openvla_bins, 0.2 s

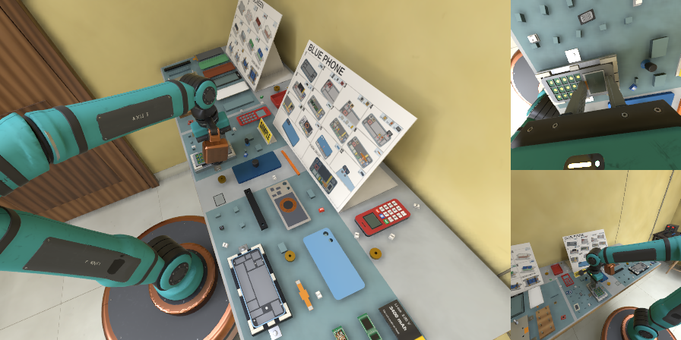R -122 -74 866, 15 61 78, 92 -38 12, 35. Camera 646, -15 -61 -77

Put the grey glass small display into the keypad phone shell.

128 127 128 128 128 128 116
